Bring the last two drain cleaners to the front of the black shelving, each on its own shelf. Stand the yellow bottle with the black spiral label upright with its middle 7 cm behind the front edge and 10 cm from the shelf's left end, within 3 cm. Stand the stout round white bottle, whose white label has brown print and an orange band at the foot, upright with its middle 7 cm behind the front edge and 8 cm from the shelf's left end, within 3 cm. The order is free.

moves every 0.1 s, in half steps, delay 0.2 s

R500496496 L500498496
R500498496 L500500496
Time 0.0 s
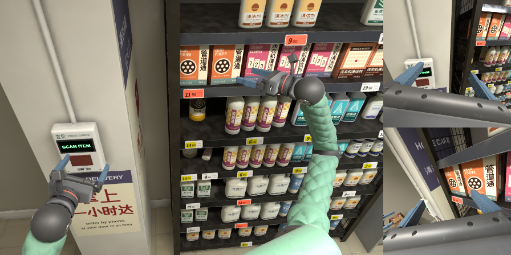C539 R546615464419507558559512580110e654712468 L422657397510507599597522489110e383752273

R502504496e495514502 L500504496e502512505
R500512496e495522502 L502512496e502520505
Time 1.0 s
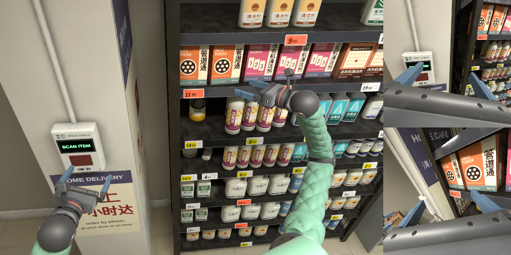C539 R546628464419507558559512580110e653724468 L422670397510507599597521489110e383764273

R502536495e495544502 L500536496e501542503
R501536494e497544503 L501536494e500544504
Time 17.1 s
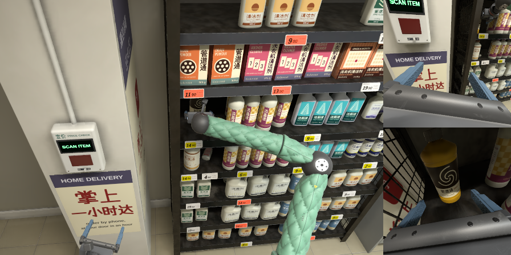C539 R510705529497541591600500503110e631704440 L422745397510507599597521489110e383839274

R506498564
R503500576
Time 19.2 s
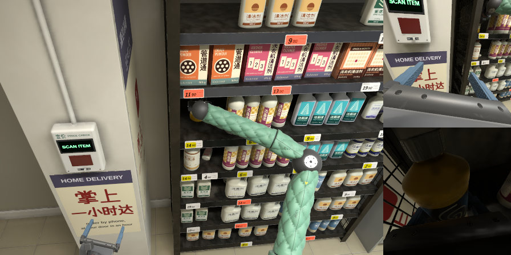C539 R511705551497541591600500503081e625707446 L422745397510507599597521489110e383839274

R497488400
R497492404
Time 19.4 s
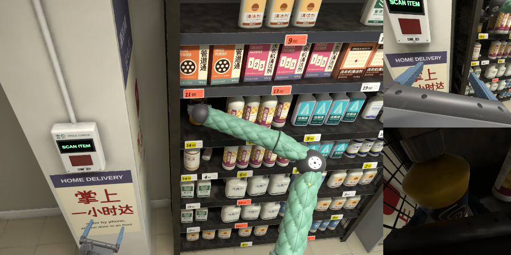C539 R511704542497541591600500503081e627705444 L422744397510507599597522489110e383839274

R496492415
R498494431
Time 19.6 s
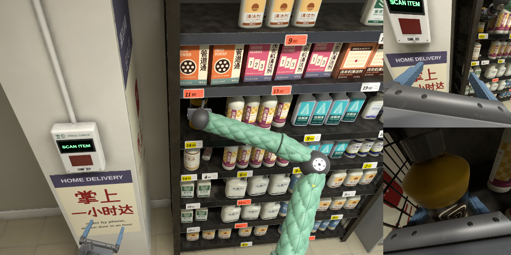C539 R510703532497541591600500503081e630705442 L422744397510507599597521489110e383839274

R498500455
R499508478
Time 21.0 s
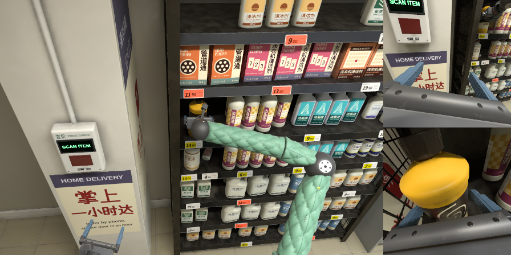C539 R510706520497540591600500503110e633703438 L422745397510507599597521489110e383839274

R504496423
R503496411501500498500e502488486
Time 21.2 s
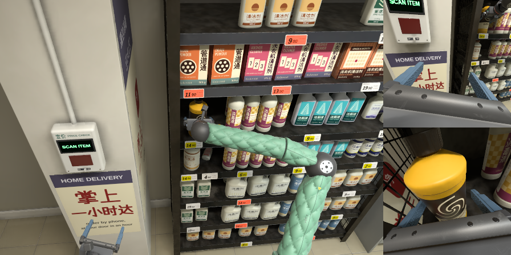C539 R510706514497540591600500503110e635702436 L422745397510507599597521489110e383839274

R502496407
R502498413
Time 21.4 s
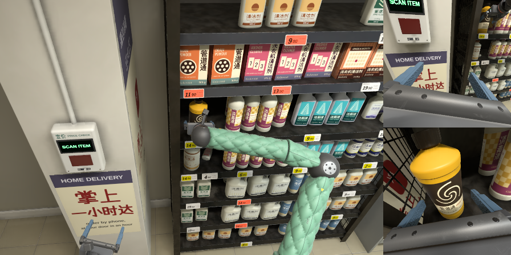C539 R510705505497540592600500503110e636701434 L422744397510507599597522489110e383839274

R504496418
R503498435
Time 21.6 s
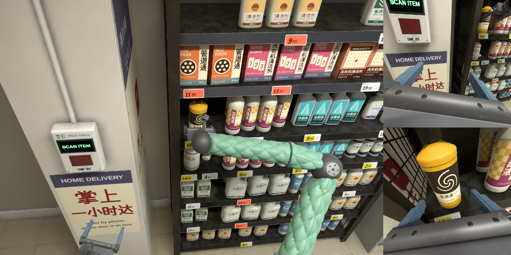C539 R511706497497540592600500503110e637699432 L422745397510507599597521489110e383839274

R501498454
R500496476
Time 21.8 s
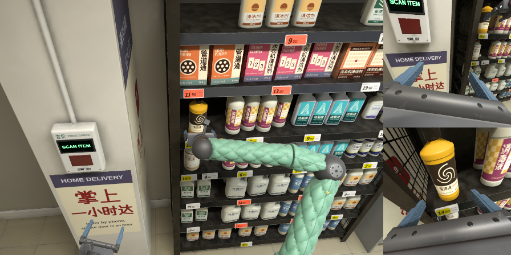C539 R511706490497540592600500503110e638698430 L422744397510507599597521489110e383839274

hold
hold
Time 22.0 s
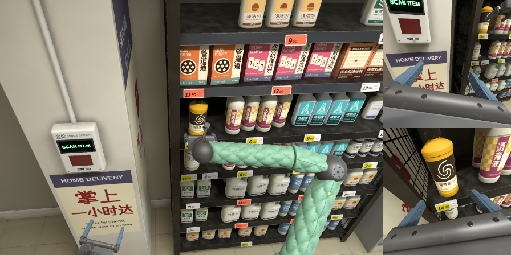C539 R511706487497540592600500503110e638698429 L422744397510507599597521489110e383839274

hold
hold
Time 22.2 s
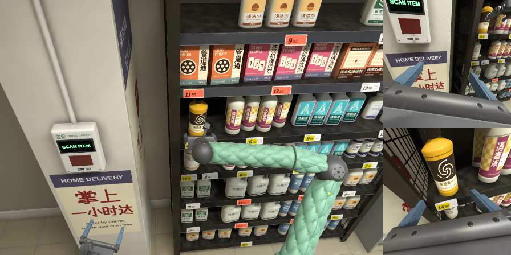C539 R511706487497540592600500503110e638697429 L422745397510507599597521489110e383839274

hold
hold
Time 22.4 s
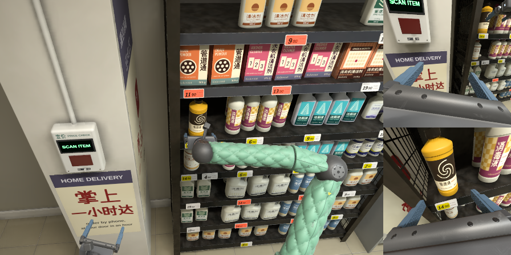C539 R511706487497540592600500503110e638697429 L422745397510507599597521489110e383839274

hold
hold
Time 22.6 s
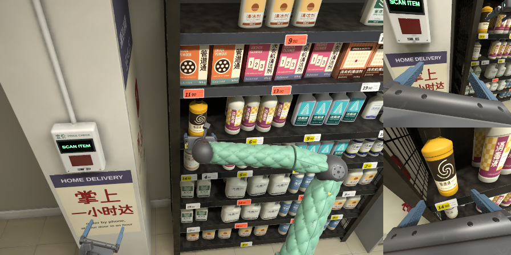C539 R511706487497540592600500503110e638697429 L422745397510507599597521489110e383839274

hold
hold
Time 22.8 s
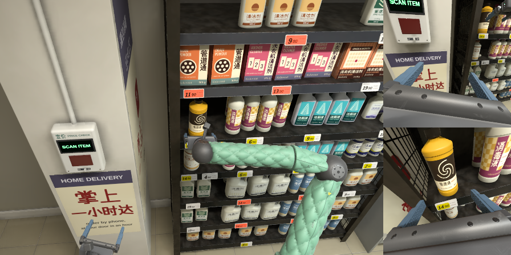C539 R511706487497540592600500503110e638697429 L422745397510507599597521489110e383839274

done
